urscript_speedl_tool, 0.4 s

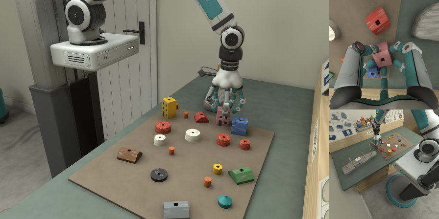R 220 399 824, 0 100 0, 99 0 14, 53, tips 0 -34 147, 33 -11 147, 20 28 147, -21 29 147, -33 -11 147. Base. Camera 1292, 0 44 90, 100 -1 0

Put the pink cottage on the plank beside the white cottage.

speedl(in_tool([0.001, 0.000, 0.012, 0.00, 0.00, 0.00]), a=5)
rq_move(207)
set_thumb([0.000, 0.003, 0.000])
set_index([-0.012, 0.005, 0.000])
set_middle([-0.007, -0.010, 0.000])
set_ring([-0.001, -0.001, 0.000])
set_little([0.012, 0.002, 0.000])
set_base([0.000, 0.000, 0.000])
